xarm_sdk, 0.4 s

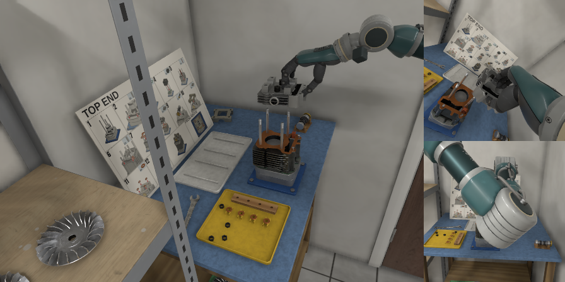R 401 -377 1076, 35 2 -94, 94 3 35, 35, tips 16 26 124, 21 79 126, 5 74 125, -13 80 122, -27 74 109. Base. Camera 253 384 1443, 41 -72 -57, -90 -43 -10
arm.set_servo_cartesian([401.3, -377.1, 1076.2, 159.7, -0.7, 91.9])
arm.set_gripper_position(314)
arm.move_thumb(15.7, 26.1, 123.7)
arm.move_index(20.6, 79.2, 125.5)
arm.move_middle(4.6, 73.9, 125.0)
arm.move_ring(-12.5, 80.0, 122.3)
arm.move_little(-27.1, 74.2, 109.0)
base.move(0.0, 0.0, 0.0)

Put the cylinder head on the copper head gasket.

arm.set_servo_cartesian([397.1, -318.8, 1074.2, 158.5, 3.0, 89.7])
arm.set_gripper_position(184)
arm.move_thumb(16.4, 60.2, 109.7)
arm.move_index(20.7, 57.4, 121.3)
arm.move_middle(4.1, 67.3, 122.9)
arm.move_ring(-11.9, 74.1, 120.5)
arm.move_little(-27.1, 74.1, 109.0)
